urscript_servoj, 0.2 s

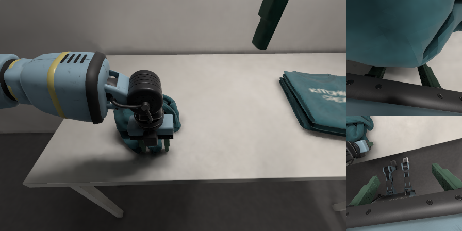R joints 157 36 -77 100 -53 115 -104, 399 -166 1156, 0 0 -100, 0 -100 0, 110. L joints 132 21 -105 106 -84 76 -97, 460 48 819, -1 -1 -100, 0 -100 1, 58. Torso joints 317. Base. Head -1 47. Camera 222 -2 1217, 68 -1 -73, -2 -100 0
servoj([2.7458, 0.6267, -1.3353, 1.7512, -0.9296, 2.0085, -1.8090]) # right
rq_move(0) # right
servoj([2.3073, 0.3693, -1.8250, 1.8508, -1.4656, 1.3323, -1.6898]) # left
rq_move(120) # left
set_torso([0.317])
set_base([0.000, 0.000, 0.0000])
set_head([-0.0194, 0.8223])

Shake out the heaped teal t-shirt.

servoj([2.7518, 0.6229, -1.3328, 1.7432, -0.9271, 2.0143, -1.8095]) # right
servoj([2.3249, 0.3651, -1.8464, 1.8511, -1.4552, 1.3124, -1.6917]) # left
set_torso([0.314])
set_base([0.000, 0.000, -0.0001])
